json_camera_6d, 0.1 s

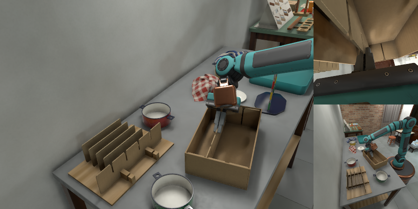R 212 87 892, -24 96 -16, 91 17 -38, 2. Camera 650, -7 -84 -54
{"arm": {"position": [0.212, 0.087, 0.892], "rotation": [0.337, 0.233, 0.912, 0.910, 0.169, -0.379], "gripper": 0.002}}

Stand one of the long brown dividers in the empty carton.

{"arm": {"position": [0.212, 0.088, 0.892], "rotation": [0.337, 0.232, 0.912, 0.910, 0.168, -0.379], "gripper": 0.020}}
